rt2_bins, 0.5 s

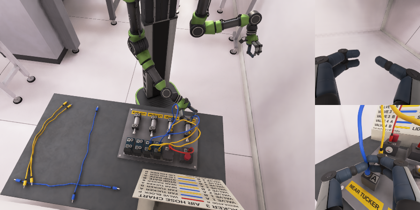R 577 -63 83, 98 3 -20, 5 -99 10, 0, tips 0 -8 125, 12 6 133, -12 10 130. L 382 480 245, 87 -17 -47, -43 21 -88, 31, tips 0 24 129, 12 -24 130, -12 -24 130. Base. Camera 923 -466 1073, -46 22 -86, 39 92 2

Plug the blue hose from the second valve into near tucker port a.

0 129 129 136 128 127 128 255 128 115 134 128 144 133 128 141 132 129 128 128 128 128 128 192 128 128 128 128 128 128 128 128 128 128 128 128
